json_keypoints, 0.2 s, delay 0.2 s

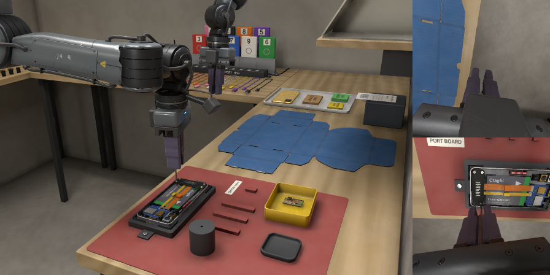R 352 -125 74, 0 0 -100, 23 -97 0, 12. L 269 248 126, 0 -17 -99, -100 -1 0, 10. Base. Camera 754 -761 426, -42 83 -37, 89 45 -2
{"right": {"points": [351.9, -124.3, 193.6, 348.3, -109.2, 73.6, 355.5, -140.3, 73.7]}, "left": {"points": [269.1, 269.0, 244.5, 254.2, 248.4, 126.3, 284.0, 248.6, 126.3]}, "base": [0.0, 0.0, 0.000]}

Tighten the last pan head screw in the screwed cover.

{"right": {"points": [351.9, -124.4, 191.6, 349.6, -115.0, 71.6, 354.1, -134.5, 71.7]}, "left": {"points": [269.2, 268.9, 244.5, 254.3, 248.3, 126.3, 284.2, 248.5, 126.3]}, "base": [0.1, -0.2, 0.000]}
